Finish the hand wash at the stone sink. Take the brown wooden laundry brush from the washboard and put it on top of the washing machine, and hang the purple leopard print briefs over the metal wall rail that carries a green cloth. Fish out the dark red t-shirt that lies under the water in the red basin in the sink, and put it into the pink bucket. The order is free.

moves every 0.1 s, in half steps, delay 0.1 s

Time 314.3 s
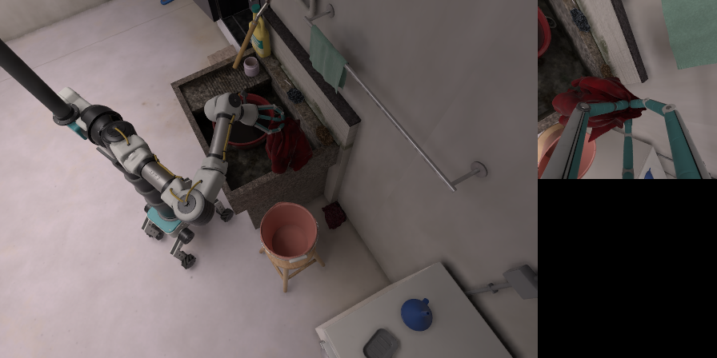C564 R485767436571566523565449444007t500496698i506506699m487510697e412718330

R503532357491514504500
R502534359491514504500e406480435
R500534358491514504500
R502534356491514504500
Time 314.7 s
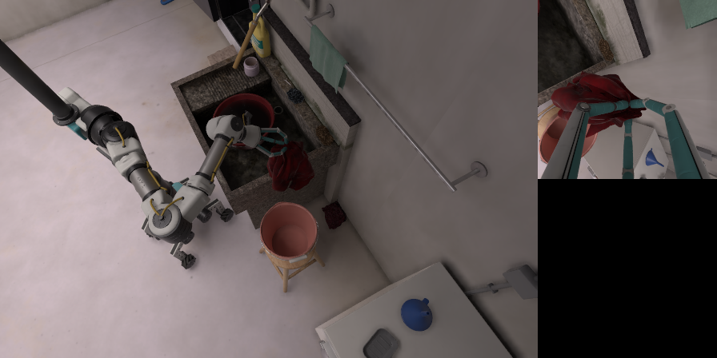C564 R486773412572568514562448442007t500496698i506506699m487510697e397714319

R502534356490514505500
R503534357490514505500e416478461
R503534362491514504500e423484468
R503532369491512504500e432486473
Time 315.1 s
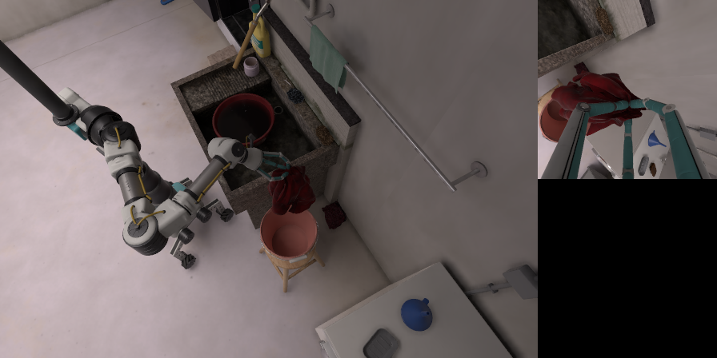C564 R487780388570571505559446440007t500496698i506506699m487510697e383710313

R502528382491512504500e449484484
R501522401493510503500e460486489
R500516426494508501500e470494491
R500510448496506502500e483498494
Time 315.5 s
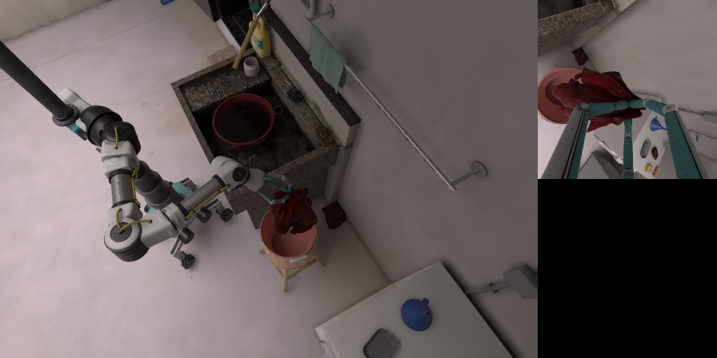C564 R488785368569572498556445439007t500496698i506506699m487510697e375708310

R498504470e492498497
Re500498500
hold
hold
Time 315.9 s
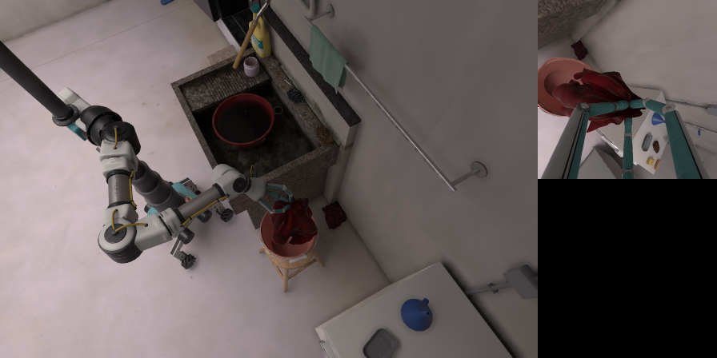C564 R488786363568573496556444438007t500496698i506506699m487510697e373707310

hold
hold
hold
R497496505
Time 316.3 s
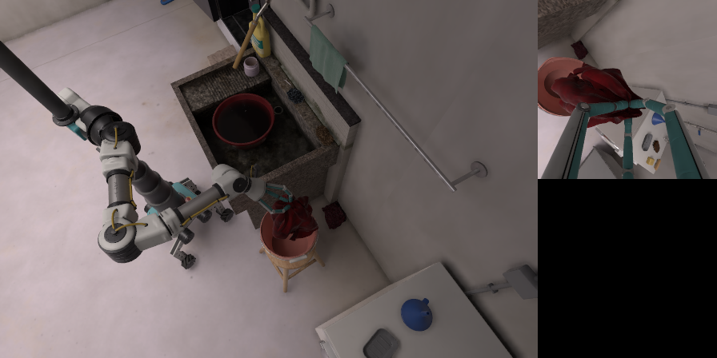C564 R488786363568573496556444438007t500496698i506506699m487510697e373707310

hold
hold
hold
hold
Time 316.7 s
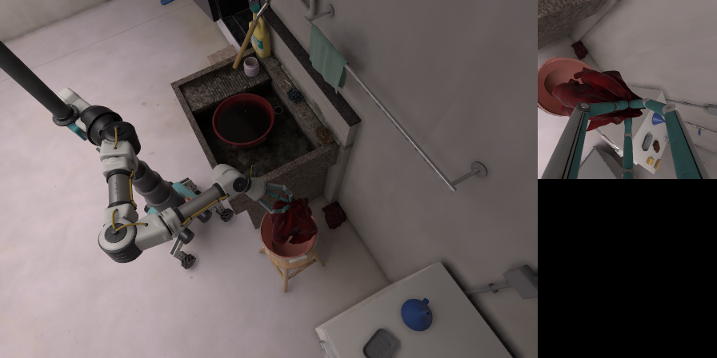C564 R488786363568573496556444438007t500496698i506506699m487510697e373708310

hold
hold
hold
hold
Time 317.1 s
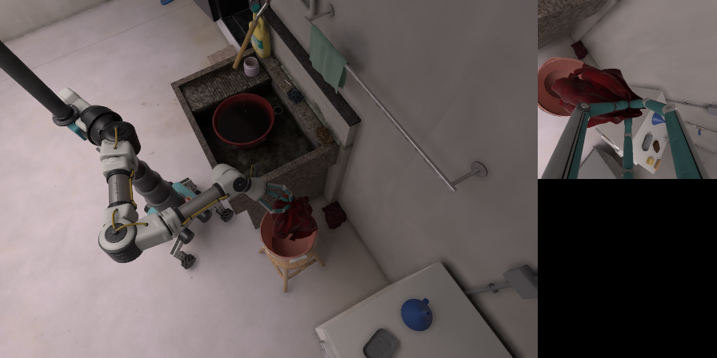C564 R488786363568573496556444438007t500496698i506506699m487510697e373708310

hold
hold
hold
hold
